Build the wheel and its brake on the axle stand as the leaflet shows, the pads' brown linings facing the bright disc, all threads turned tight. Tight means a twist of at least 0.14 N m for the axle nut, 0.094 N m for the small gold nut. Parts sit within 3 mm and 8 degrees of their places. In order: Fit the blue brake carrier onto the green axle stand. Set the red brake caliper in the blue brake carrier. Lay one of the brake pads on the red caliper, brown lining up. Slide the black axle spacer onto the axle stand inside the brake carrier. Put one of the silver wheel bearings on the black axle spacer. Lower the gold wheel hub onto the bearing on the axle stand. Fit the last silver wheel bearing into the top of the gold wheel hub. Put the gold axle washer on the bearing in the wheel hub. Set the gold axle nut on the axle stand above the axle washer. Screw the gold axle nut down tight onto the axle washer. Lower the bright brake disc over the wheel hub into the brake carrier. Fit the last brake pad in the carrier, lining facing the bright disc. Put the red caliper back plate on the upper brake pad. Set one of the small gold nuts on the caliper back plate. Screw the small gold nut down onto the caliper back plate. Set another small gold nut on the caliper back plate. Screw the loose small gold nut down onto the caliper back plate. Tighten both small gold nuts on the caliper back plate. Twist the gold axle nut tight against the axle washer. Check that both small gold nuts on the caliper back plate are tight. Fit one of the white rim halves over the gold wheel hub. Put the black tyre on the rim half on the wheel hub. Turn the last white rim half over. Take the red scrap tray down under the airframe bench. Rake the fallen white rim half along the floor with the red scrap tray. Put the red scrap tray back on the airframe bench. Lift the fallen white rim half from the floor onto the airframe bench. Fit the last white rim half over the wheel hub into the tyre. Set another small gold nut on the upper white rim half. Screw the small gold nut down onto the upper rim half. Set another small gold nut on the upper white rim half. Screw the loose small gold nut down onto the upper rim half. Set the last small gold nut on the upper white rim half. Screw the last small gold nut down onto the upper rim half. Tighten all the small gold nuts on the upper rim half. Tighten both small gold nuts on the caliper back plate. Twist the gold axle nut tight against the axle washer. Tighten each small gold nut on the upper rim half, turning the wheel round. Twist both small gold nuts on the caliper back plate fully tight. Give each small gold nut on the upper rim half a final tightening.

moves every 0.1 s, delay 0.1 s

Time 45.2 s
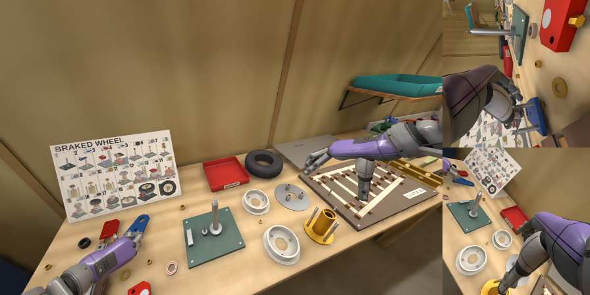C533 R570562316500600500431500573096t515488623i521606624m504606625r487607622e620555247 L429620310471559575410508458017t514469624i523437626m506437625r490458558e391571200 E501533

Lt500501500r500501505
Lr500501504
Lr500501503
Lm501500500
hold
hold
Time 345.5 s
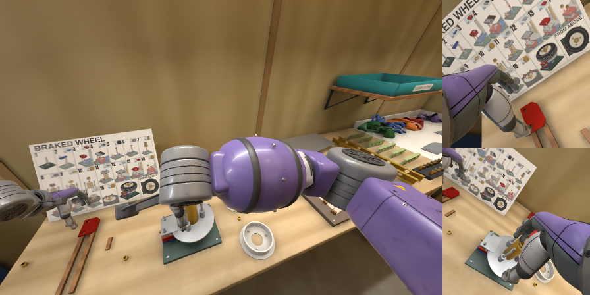C533 R477578308498600495462504593070t515504625i524589625m506589625r490540566e560543300 L380611328500600499531499405076t515499624i524408626m506408625r490460566e375535235 E501533

R548471488500494499500e547485489
R551478494500494499500e554489483
R554483499500494500500
R557489504500494500500
R557495507501493499500
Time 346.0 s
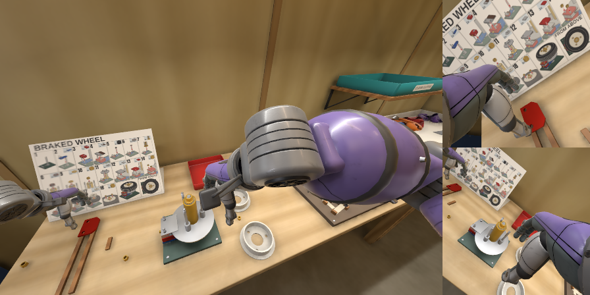C533 R503566304498600496453502588070t515504625i524589625m506589625r490540566e586537292 L381611328500600500531499405076t515499624i524408626m506408625r490460566e375535235 E501533

R558499509501493499500
R557500511501493500500
R557500511500493500500
R556500511500493499500e537493446
R557501511501494499500
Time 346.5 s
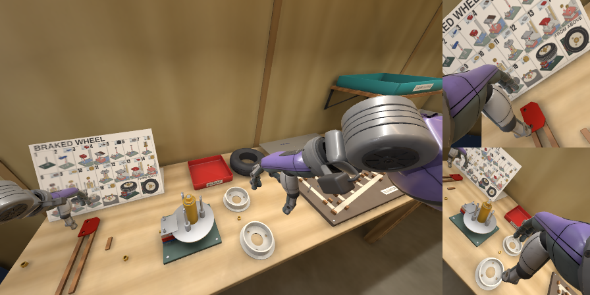C533 R533565309499600497442502582070t515504625i524589625m506589625r490540566e614538267 L380611328500600500531500405076t515499624i524408626m506408625r490460566e375535235 E501533

R557501511501494500500
R556504511501493500500
R556506511501493499500
R545513508501495499500
R534518505501496499500
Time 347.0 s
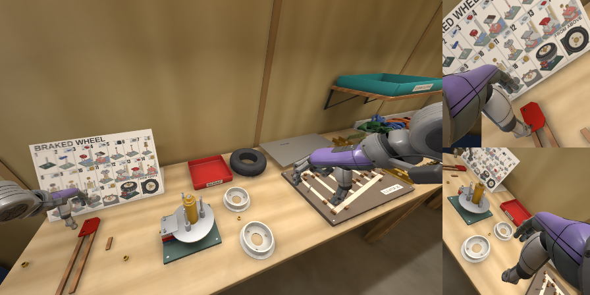C533 R562567314500600499433500575070t515504625i524589625m506589625r490540566e625534243 L380611328500600500531499405076t515499624i524408626m506408625r490460566e375536236 E501533

R518514502
hold
hold
hold
hold
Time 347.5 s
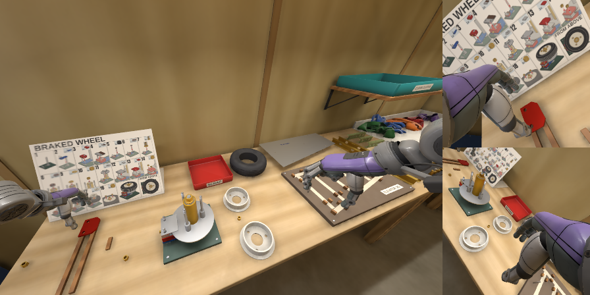C533 R569572315500600500431500573070t515504625i524589625m506589625r490540566e626533237 L380611328500600499532499405076t515499624i524408626m506408625r490460566e375536235 E501533

hold
hold
R499500501
hold
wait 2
L500515499
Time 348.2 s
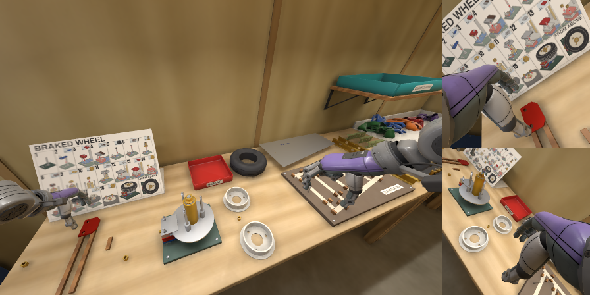C533 R569572315500600500431500573070t515504625i524589625m506589625r490540566e626533237 L380611328500600499531499405076t515499624i524408626m506408625r490460566e375536235 E501533

L499530499501500500500
L499538498
L499534499
L500526499
L500517500
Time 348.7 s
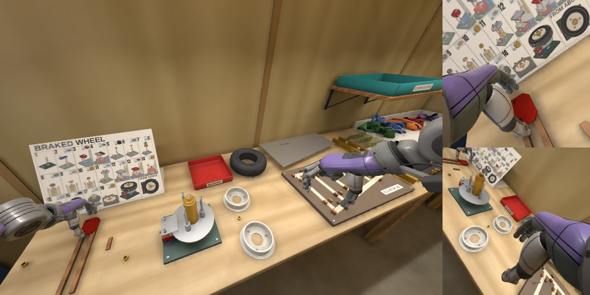C533 R569572315500600500431500573070t515504625i524589625m506589625r490540566e626533237 L380626327500600500531500405076t515499624i524408626m506408625r490460566e376543237 E501533

L500508500
hold
hold
Lt500497500i500501500m500503500
Lt500495500i500504500m500505500
Lt500495500m500505500
